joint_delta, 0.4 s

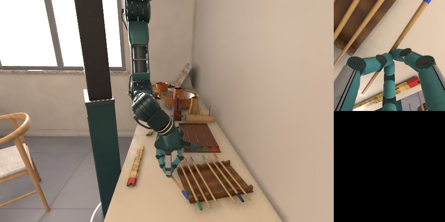R joints 105 16 86 41 -106 86, 51 -387 65, 0 -4 -100, -100 2 0, 2, tips 0 -3 150, 11 6 154, -11 6 154. Torso joints 761. Base. Camera -169 -821 460, 41 84 -35, 90 -43 1

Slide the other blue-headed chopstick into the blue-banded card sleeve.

R537439549480648675498t500517489i491495495m510495495 B500500500
